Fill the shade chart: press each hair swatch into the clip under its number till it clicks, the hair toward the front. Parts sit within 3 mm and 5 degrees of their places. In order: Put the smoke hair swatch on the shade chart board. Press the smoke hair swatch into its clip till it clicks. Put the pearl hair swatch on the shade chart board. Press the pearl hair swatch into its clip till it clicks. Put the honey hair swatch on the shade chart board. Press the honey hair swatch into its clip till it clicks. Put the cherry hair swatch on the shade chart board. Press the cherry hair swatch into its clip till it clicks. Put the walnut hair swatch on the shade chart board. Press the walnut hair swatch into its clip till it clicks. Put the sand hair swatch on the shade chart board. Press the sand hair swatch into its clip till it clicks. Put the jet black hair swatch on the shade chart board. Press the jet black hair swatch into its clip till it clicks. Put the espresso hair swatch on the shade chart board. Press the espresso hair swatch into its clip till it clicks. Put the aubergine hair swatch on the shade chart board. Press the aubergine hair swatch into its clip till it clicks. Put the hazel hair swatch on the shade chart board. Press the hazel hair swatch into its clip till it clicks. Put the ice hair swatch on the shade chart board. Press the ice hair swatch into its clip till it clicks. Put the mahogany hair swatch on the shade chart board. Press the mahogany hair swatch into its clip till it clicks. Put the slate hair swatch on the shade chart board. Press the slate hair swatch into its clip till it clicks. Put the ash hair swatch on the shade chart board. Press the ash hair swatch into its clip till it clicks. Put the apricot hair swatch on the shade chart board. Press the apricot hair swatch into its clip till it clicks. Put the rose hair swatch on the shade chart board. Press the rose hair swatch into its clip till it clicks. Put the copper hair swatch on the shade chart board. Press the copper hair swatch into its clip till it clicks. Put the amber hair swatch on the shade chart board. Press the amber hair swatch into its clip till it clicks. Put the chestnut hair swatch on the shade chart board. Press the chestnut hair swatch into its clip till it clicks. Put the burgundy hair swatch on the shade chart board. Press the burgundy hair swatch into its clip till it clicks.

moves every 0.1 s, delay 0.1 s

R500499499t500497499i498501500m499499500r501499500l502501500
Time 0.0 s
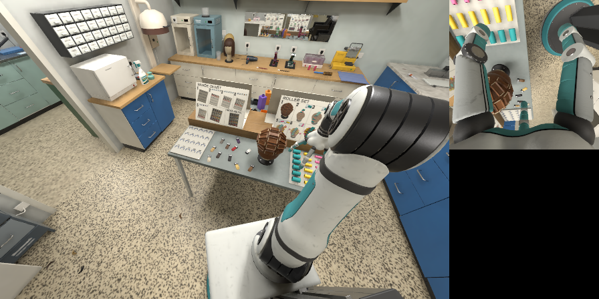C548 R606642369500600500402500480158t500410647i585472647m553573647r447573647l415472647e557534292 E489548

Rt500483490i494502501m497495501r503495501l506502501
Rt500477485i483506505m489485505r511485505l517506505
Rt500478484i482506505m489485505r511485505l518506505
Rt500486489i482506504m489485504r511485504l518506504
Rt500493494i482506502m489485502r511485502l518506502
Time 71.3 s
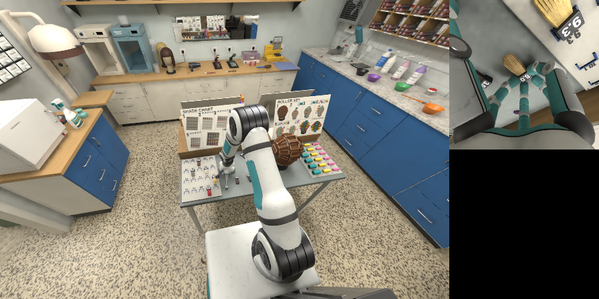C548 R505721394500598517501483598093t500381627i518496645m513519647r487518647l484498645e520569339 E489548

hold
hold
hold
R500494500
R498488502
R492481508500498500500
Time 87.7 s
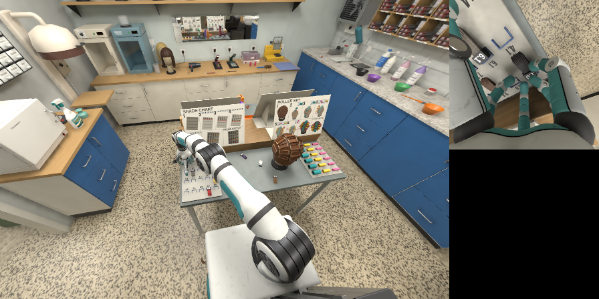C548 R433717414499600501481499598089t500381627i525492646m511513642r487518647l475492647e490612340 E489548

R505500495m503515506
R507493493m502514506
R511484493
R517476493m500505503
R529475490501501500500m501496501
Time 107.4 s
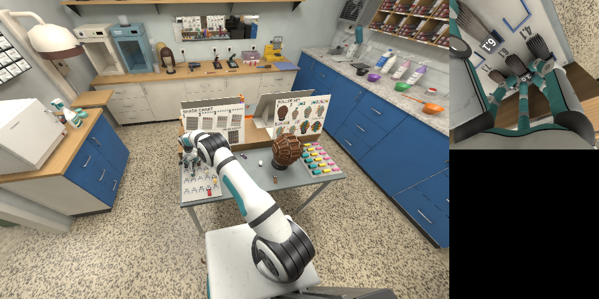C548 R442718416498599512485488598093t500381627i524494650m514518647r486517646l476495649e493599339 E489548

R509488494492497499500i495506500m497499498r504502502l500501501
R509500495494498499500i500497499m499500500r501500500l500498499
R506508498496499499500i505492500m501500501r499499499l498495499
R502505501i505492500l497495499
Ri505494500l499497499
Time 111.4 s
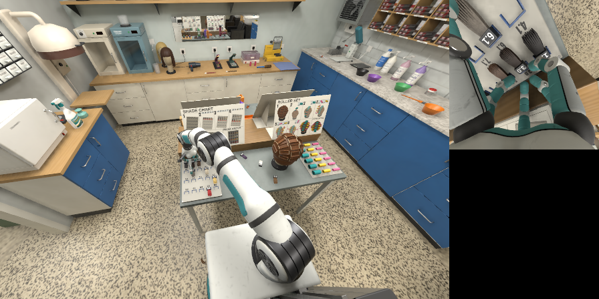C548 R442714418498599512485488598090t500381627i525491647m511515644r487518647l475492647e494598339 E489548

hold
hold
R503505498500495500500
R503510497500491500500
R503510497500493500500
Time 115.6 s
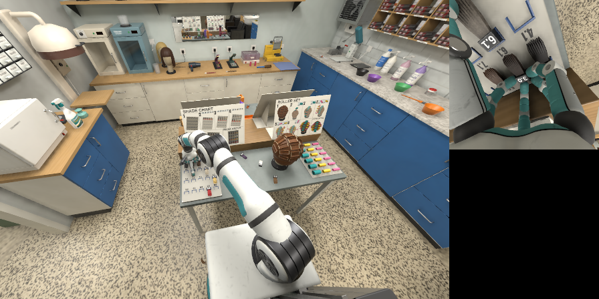C548 R441719416497599511474488596093t500381627i517497642m513518646r487518647l476493644e493601339 E489548

R502499499i506497499l495498502
Ri506497499l497499503
Ri506497500l499500503
Ri509497501l501501502
Ri511497503l500502502
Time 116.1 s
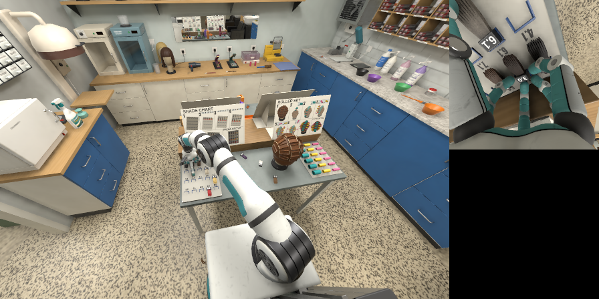C548 R441719416497599511474488596093t500381627i524493641m513518646r487518647l474492645e493601339 E489548

Ri511498504l499502501
Ri506501504l497503501
Ri501504503l495503500
R501498500500500500500i497506502l493503499
R504489498497502499500i496507501l492502499
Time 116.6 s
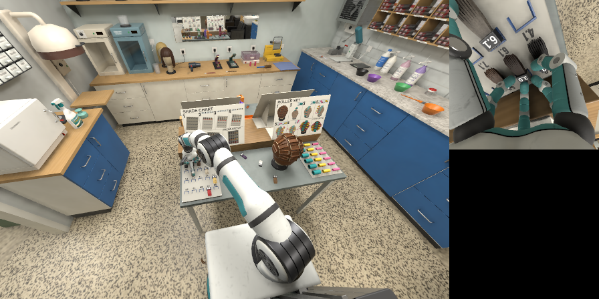C548 R441718416497599511474488596093t500381627i529492643m513518646r487518647l475493646e493601340 E489548

R508482496493505498500i495507500l493500499
R512487494492505498500i496502499l498498500
R513500492493504499500i499496501l504498501
R507507497496503499500i501494502l506498502
R501509503l505499501
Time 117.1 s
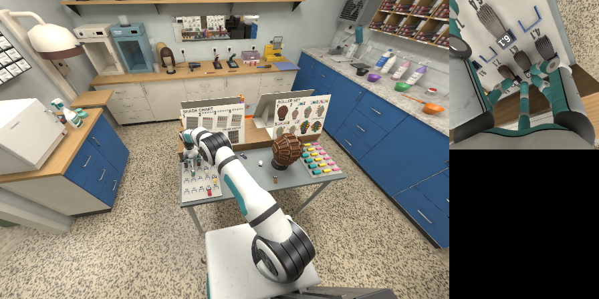C548 R445715414500600501480499598093t500381627i524497644m513518646r487518647l469493646e495599340 E489548

R500508503
R502509500m503505504l502500500
R502509499m503508505
Rm504511505
Rm505515506
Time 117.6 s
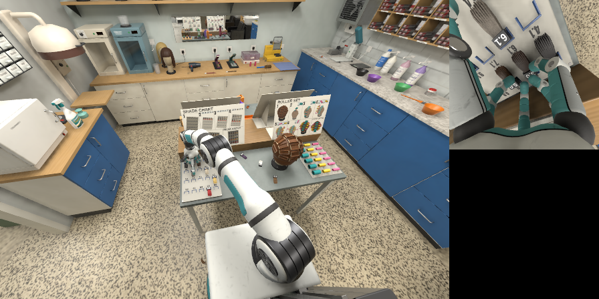C548 R445717416499600501481499598088t500381627i525493646m510512642r487518647l474492647e495604342 E489548

Rm504516506
Rm503516506
R503508497m502516506
R503509498
R504509498m501515505
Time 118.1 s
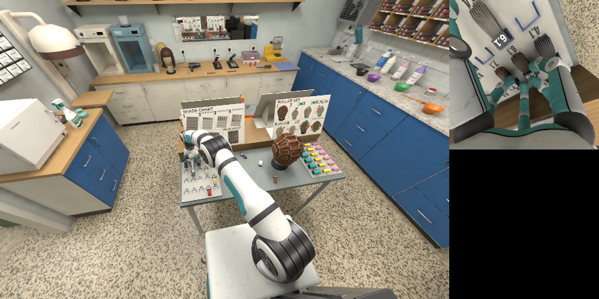C548 R444717416499600501481499598089t500381627i525493646m510514641r487518647l475492647e495604342 E489548

Rm502512505l499499500
Rm501510505l498499500
Rm500506504l497498500
R504507497m499503503l496498501
R505500495m499501503l496498502
R506492493m498499502l495499503
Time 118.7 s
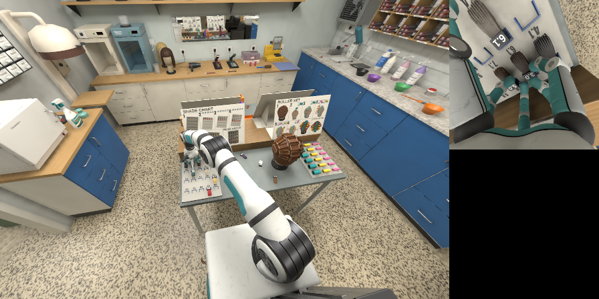C548 R445717416499600501481499598089t500381627i525493646m509515640r487518647l475492646e495605342 E489548

R503486495502500500500m499497502
R498483500505500501500m502499503l500501501
R493489506507500501500m504503504l503501499
R491499509508500501500m504504503
R493503506506500501500l503501499
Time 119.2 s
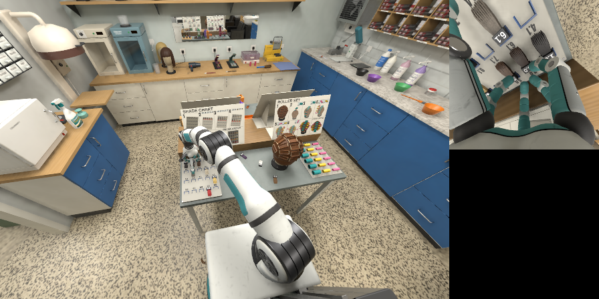C548 R443712416499600508481492598091t500381627i525493646m511516646r487518647l473491648e495597340 E489548

R498502502
R501500500
hold
R501499500
hold
hold
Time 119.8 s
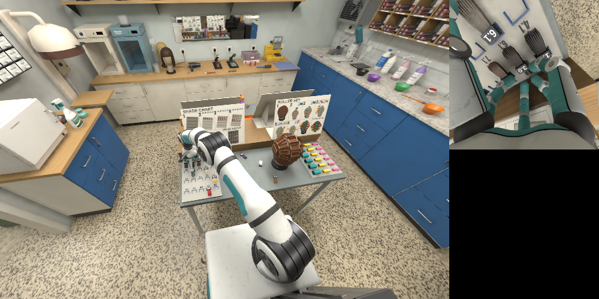C548 R442714418498599512481488597092t500381627i525493646m513517647r487518647l475492647e494598339 E489548

hold
R501504498
R501510498
R501510498500499500500
R501507499
hold
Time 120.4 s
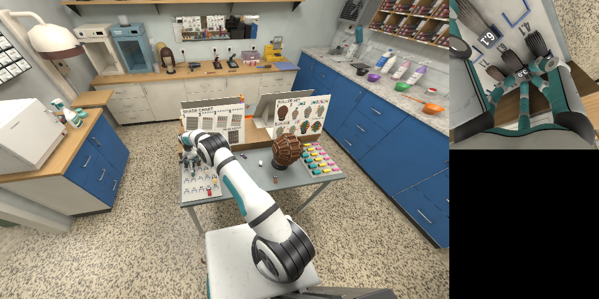C548 R442717417498599512481488597092t500381627i525493646m513517647r487518647l475492647e494600339 E489548

Ri501499502l498500500
Ri502498502l496499500
R501501499i503497503l495499500
Ri493501500l506503500
Ri491503498l507503501
Ri487505493
hold
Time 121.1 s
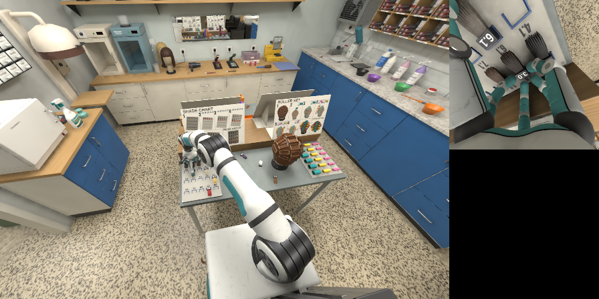C548 R442718417498599512480488597092t500381627i519493647m513517647r487518647l479493646e493601340 E489548

Rl503501499
Rl504500499
Ri495500498l505500498
hold
Ri496499499l506501498
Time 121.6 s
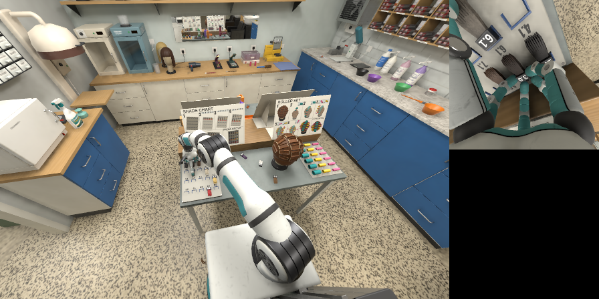C548 R442718417498599512480488597092t500381627i516496643m513517647r487518647l480495648e493601340 E489548

hold
hold
hold
hold
hold
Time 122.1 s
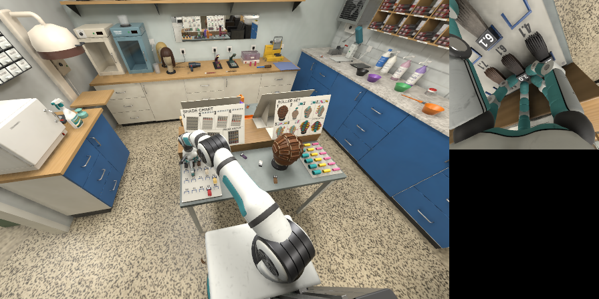C548 R442718417498599512480488597092t500381627i517495645m513517647r487518647l481495648e493601340 E489548

hold
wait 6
R501497499500503500500
R501495499500505500500
R502495499
R502496499500502500500
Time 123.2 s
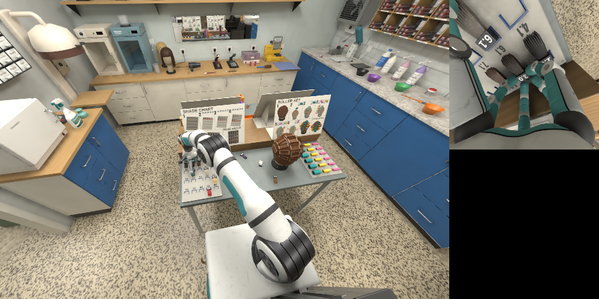C548 R442717417498599512485488598092t500381627i517495645m513517647r487518647l480495648e493601339 E489548

hold
hold
hold
R501501499
R501502499501502500500
R501502499
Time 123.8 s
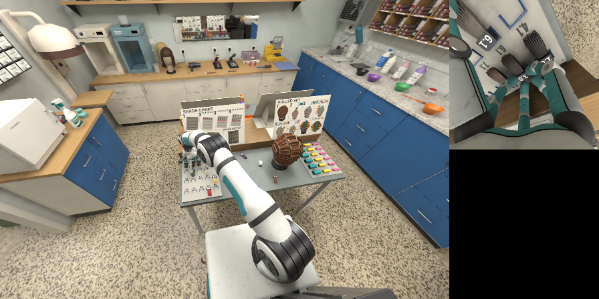C548 R442718417499599512486488598092t500381627i517495645m513517647r487518647l480495648e493601339 E489548

R501501499
R501500499
hold
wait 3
Ri506498499l493498500
hold
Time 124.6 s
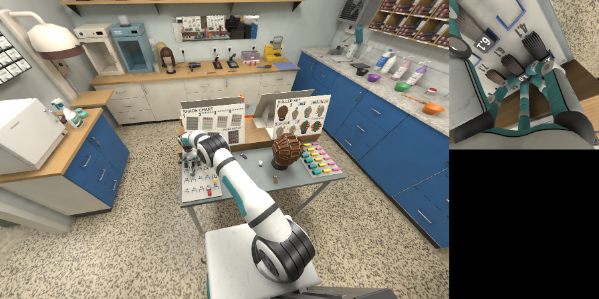C548 R442718417499599512488488598092t500381627i517495645m513517647r487518647l481495648e493601339 E489548

R501499499i506498499l494498499
Ri507498500l494498501
Ri509497501l494498502
Ri510497502l495499503
Ri512496504l498501502
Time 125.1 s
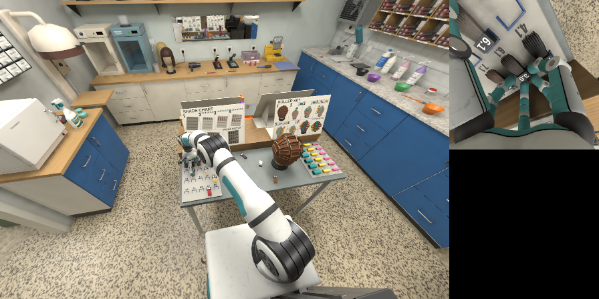C548 R442718417499599512488488598092t500381627i523493642m513517647r487518647l476493647e493601339 E489548

Ri513496505l501504502
Rl501505501
Rl501507501
Rl499508500
R500501499i510496504l497506499
